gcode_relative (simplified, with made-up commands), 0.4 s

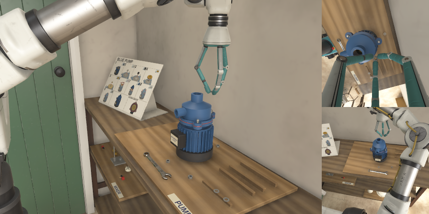R 673 -76 251, 0 0 -100, 68 -74 0, 12, tips 0 -13 200, 11 7 199, -11 6 199. Camera 176 -742 460, 40 86 -31, 91 -42 1

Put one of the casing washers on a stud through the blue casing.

G91 G1 X11.0 Y16.0 Z-51.4 A0.4 B0.2 C-6.4 S0.0
M100 (index) -1.1 0.8 -0.2
